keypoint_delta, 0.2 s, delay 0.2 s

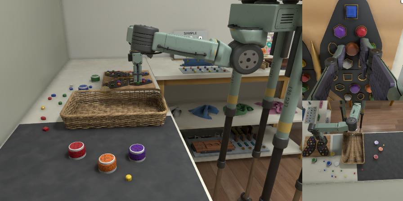R -74 403 1230, 0 100 0, 13 0 -99, 27. Base. Camera 437, 0 40 92, 100 0 0

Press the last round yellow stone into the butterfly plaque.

R501481499498501500499501500 B500500500
